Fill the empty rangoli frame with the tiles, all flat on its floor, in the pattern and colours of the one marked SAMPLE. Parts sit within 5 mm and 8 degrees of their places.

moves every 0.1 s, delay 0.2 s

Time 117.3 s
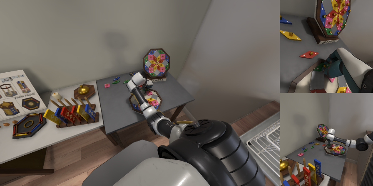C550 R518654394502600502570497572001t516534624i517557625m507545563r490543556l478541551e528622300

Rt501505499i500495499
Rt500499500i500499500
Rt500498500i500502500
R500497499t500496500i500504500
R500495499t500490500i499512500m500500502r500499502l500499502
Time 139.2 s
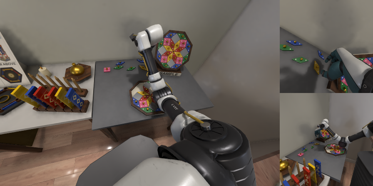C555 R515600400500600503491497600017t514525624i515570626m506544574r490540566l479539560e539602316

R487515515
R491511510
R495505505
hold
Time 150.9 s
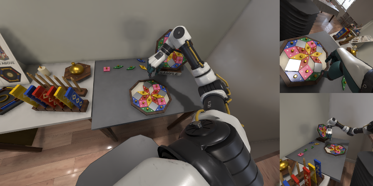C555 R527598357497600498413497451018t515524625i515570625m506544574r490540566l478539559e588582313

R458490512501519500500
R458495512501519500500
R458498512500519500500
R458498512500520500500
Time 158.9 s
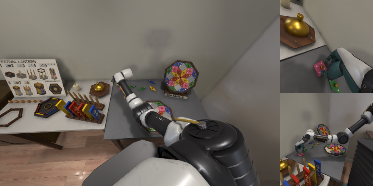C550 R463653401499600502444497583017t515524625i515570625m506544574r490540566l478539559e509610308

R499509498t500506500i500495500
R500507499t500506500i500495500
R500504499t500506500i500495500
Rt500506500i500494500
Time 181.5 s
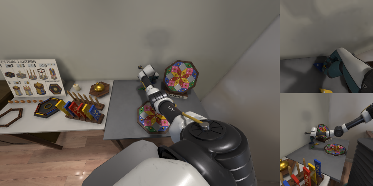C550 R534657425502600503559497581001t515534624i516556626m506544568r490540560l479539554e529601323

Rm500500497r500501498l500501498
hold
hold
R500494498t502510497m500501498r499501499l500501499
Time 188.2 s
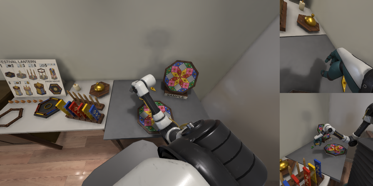C550 R491641372498600502436497576017t515524625i515570625m506543574r490540566l479539559e541628290

R490498504
hold
hold
hold
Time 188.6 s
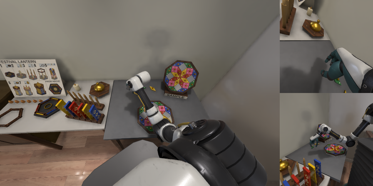C550 R486641375498600502430497572017t515524625i515570625m506543574r490540566l479539559e536627293

hold
hold
R500499498
hold
R501498498
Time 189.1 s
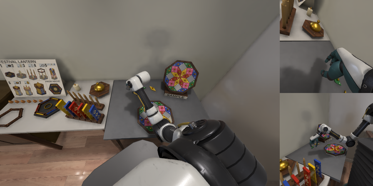C550 R486641375498600503430497572017t515524625i515570625m506543574r490540566l479539559e536627293

hold
hold
hold
B500500496
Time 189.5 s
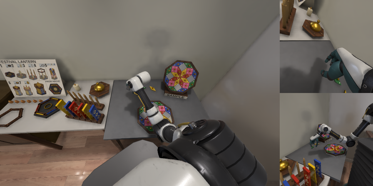C550 R487641375498600503430497572017t515524625i515570625m506543574r490540566l479539559e537627293

B500500484
B501501466
B502501449
B502501437
B501501431
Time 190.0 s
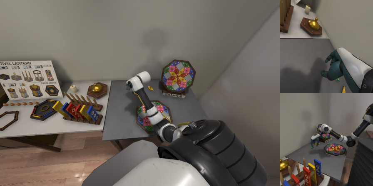C550 R487641375498600503430497572017t515524625i515570626m506543574r490540566l479539559e538627292

B501501430
B502501435
B502501445
B501501460
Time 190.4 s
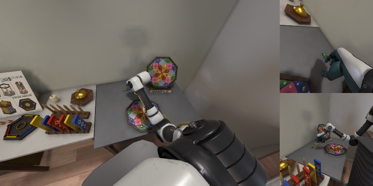C550 R487641375498600503430497572017t515524625i515570625m506543574r490540566l479539559e538627292

B500501478
hold
hold
hold
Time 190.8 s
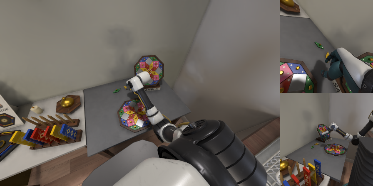C550 R487641375498600503430497572017t515524625i515570625m506543574r490540566l479539559e537627293

hold
R499498499
R494499502500497500500
R487501505500494500500
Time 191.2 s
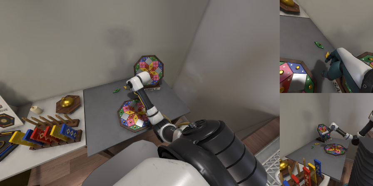C550 R487641375498600503430497572017t515524625i515570625m506543574r490540566l479539559e536627293

R477503510500491500500
R470504514500488500500
R464505518500486500500
R461506520500484500500
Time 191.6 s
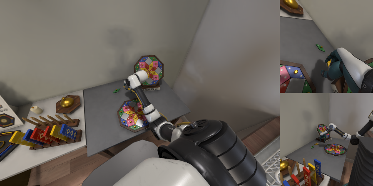C550 R479642379498600502423497563017t515524625i515570625m506543574r490540566l479539559e529624297

R460506520501483500500
R460505519501483500500
R462504518501484501500
R467504516500486501500
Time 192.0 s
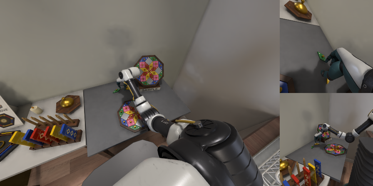C550 R463645387498600501410498544017t515524625i515570625m506543574r490540566l479539559e516615306

R474503512500489500500
R482503508501493500500
R490511504501496500500
R497519500
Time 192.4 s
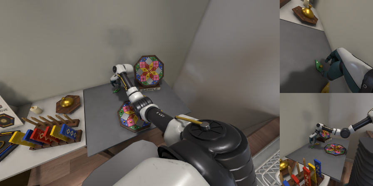C550 R452648392498600501404497529017t515524625i515570625m506543574r490540566l479539559e507603314

R500515498
hold
hold
hold
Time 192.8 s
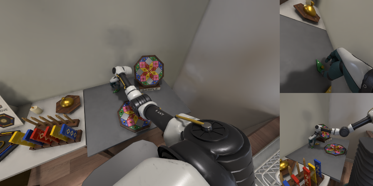C550 R451653393497600501404497527017t515524625i515570625m506543574r490540566l479539559e506601315

R500502498t500506500i500495500
R500506498
R500509498t500506500i500494500
R500507499t500505500i500494500
R500503499t500505500i500494500
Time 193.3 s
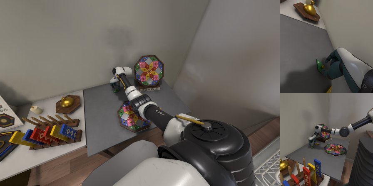C550 R451656392497600501404497527009t515530625i515565626m506543574r490540566l479539559e506602315

Rt500505500i501494500
Rt500505500i501494500
Rt500502499i500497499
Rt501506498i501494498m500500499r500500499l500500499
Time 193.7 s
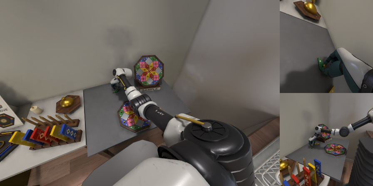C550 R451657393497600501404497527002t515534625i516559626m506543574r490540566l479539559e506601315

Rt501509496i501491496m500500497r500500497l501500497
hold
Rt501510497i502491497m500500497r500500497l501501497
Rm500500497r500500497l501500498
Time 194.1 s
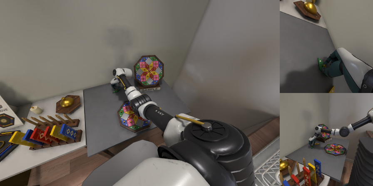C550 R451657393497600501404497527001t515535624i516558625m506543572r490540563l479539557e506601315

R500496499m500500497r500500497l500500498
R500492499t500509498m500500497r500500497l500500498
R500486499
R500480498m500500497r500501497l500501498
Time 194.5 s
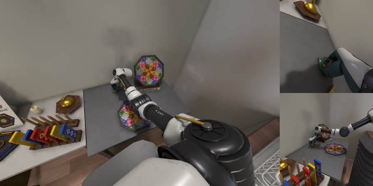C550 R451657393497600501404497527000t515536624i517558626m507544569r490540560l479540555e506601315

R503476495500499500500
R509474491500497500500t501508497m500500497l500501498
R519477484500494500500r499501499
R528482477500490500500
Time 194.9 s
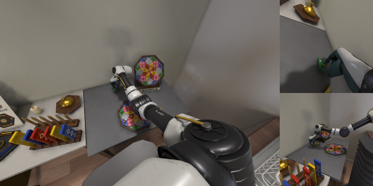C550 R453648391497600501403497526000t515536624i517558626m507544565r491541557l479541552e508604314

R535488471500488500500m500501499r499501499l500501499
R540493467500486500500
R542497464499485500500
R544499464499484500500
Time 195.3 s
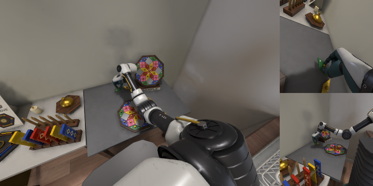C550 R464643383497600501401497513001t515535624i517558625m507544563r490542556l478542551e521613309

R544499464499484500500
R544499464499484500500
R544499463499485500500
R544499464499485500500
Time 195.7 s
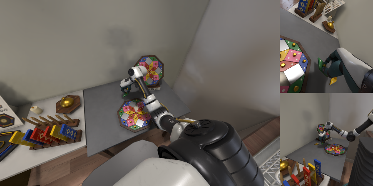C550 R481643369497600501400497492001t515535624i517558625m507545563r490542556l478542551e541620305

R543499464499485500500
R544499464499484500500
R544500464499484500500
R544499465499485500500
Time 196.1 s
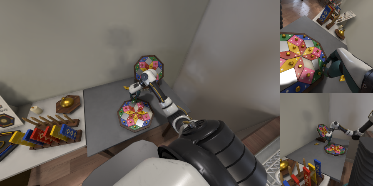C550 R501643353497600500405497469001t515535624i517558625m507545563r490542556l478542551e567616301

R542500466499486500500
R539501468499486500500
R532505473499489500500
R523509481500492501500
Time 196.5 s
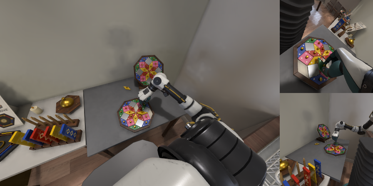C550 R516644342498600499412498452001t515535624i517558625m507545563r490542556l478542551e593597299

R514513488500495500500
R506513495
R501510498499499500500
R499504500
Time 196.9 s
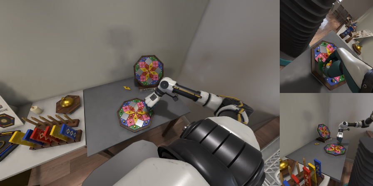C550 R525649335498600499418497443001t515535624i517558625m507545563r490542556l478542551e601588298

hold
R499499500t502509498r500501499
hold
hold
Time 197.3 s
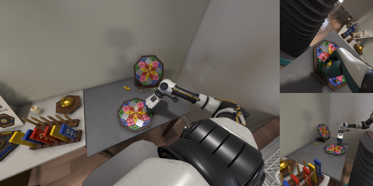C550 R525650335497600498418497443001t516535624i517558625m507545563r490542556l478542551e600590297

R499501500500502500500
R499503500
R499506499500502500500
R499507499
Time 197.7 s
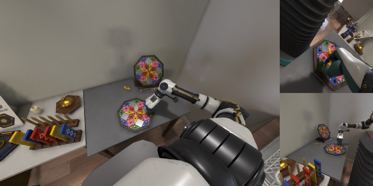C550 R525651335497600498417497444001t517536624i517558625m507545563r490543556l478542551e600591297

R499507499
R499506500
R500506500
Rt499509497
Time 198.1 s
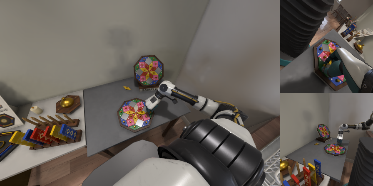C550 R524653335497600498417497445001t517536624i517558625m507545563r490543556l478542551e599593296

R500506500500500499500
hold
hold
hold
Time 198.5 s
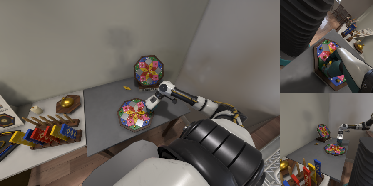C550 R524653335497600499417497445000t517536624i517558625m507545563r490543556l478542551e598594296

R500500499
R500495499
R499492499
R498490499
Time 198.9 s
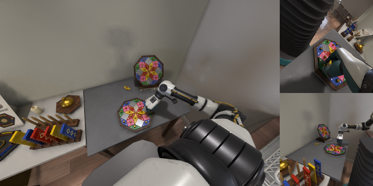C550 R525652335498600499417497445001t516536624i517558625m507545563r490543556l478542551e599592296

R499491499
R499494499
hold
hold
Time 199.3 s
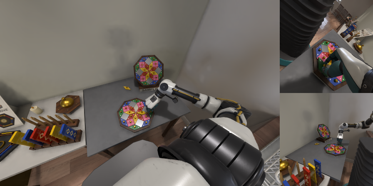C550 R525650335498600499417497445001t516536624i517558625m507545563r490543556l478542551e600589298

R499498499
hold
hold
R499500500
R500502501500498500500
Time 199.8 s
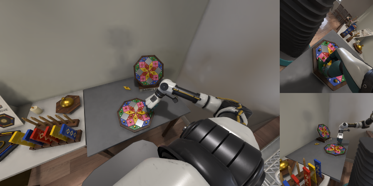C550 R524649334498600499417497445001t516536624i517558625m507545563r490543556l478542551e601588298

R500504501500496500500
R500505500500496500500t501509498
R499505500
R499505500
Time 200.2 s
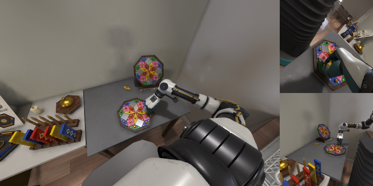C550 R525651335497600498419497442001t516536624i517558625m507545563r490543556l478542551e598593297

R499505499
R499505499
R500504499
R500503500
